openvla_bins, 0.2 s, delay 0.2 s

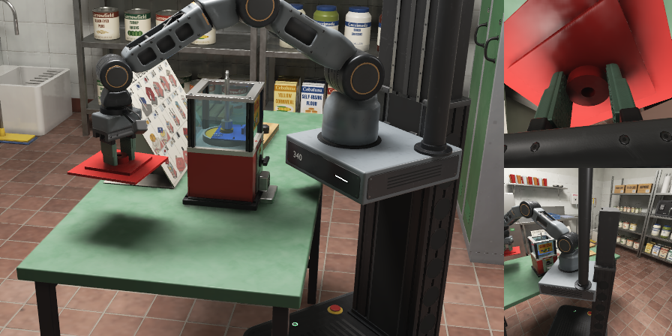R -295 -27 1556, -1 93 37, -65 27 -71, 39. Base. Camera 718, 2 -93 -37

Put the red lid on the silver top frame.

133 86 117 128 128 128 78 128 128 128
